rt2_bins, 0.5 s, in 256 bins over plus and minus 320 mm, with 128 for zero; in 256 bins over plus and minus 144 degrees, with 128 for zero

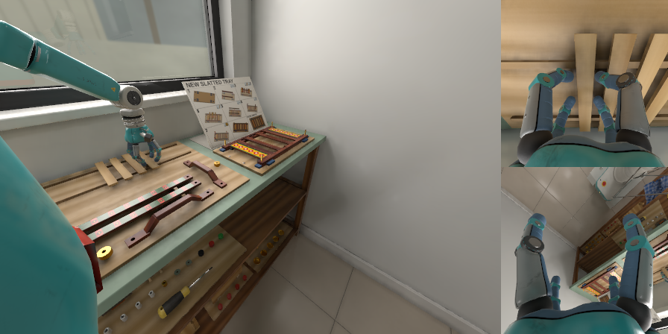R 444 -61 394, 0 0 -100, 0 100 0, 126, tips 0 -73 123, 72 0 123, 0 72 123, -72 0 123. L 292 707 29, -1 0 -100, -70 -71 1, 46, tips 0 29 123, 30 0 123, 0 -30 123, -30 0 123. Base. Head 42 32. Camera 143 60 331, 63 57 -53, 67 -74 0

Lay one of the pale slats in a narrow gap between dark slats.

0 128 128 128 128 128 128 0 128 128 128 128 128 128 128 128 128 128 128 128 128 128 128 128 128 128 214 128 124 128 125 128 128 128 131 128 131 128 128 128 128 128 128 128
